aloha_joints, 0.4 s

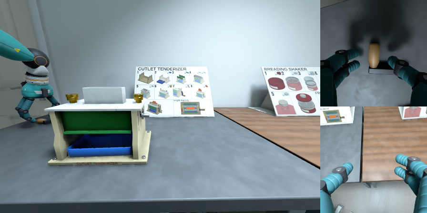R joints 93 104 -72 125 92 -39 111, 500 -266 231, 66 38 -65, 50 -87 -1, 71, tips 0 -44 146, 12 44 147, -12 44 146. L joints 54 109 -71 82 -83 66 3, 321 711 37, -5 26 -96, 98 21 0, 47, tips 0 33 146, 12 -31 147, -12 -31 147. Torso joints 468. Base. Head 29 14. Camera 189 46 189, 85 47 -24, 49 -87 0
[0.940, 1.899, -1.232, 1.425, -1.442, 1.147, 0.059, 0.37, 0.000, 0.033, 0.146, 0.012, -0.031, 0.147, -0.012, -0.031, 0.147, 1.617, 1.811, -1.256, 2.189, 1.600, -0.673, 1.943, 0.56, 0.000, -0.044, 0.146, 0.012, 0.044, 0.147, -0.012, 0.044, 0.146, 0.468, 0.000, 0.000, 0.000, 0.510, 0.244]

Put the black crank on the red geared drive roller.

[0.908, 1.863, -1.252, 1.389, -1.441, 1.094, 0.051, 0.36, 0.000, 0.031, 0.145, 0.012, -0.029, 0.147, -0.012, -0.029, 0.147, 1.619, 1.806, -1.255, 2.189, 1.595, -0.677, 1.950, 0.57, 0.000, -0.044, 0.146, 0.012, 0.044, 0.147, -0.012, 0.044, 0.147, 0.468, 0.000, 0.000, 0.000, 0.510, 0.244]
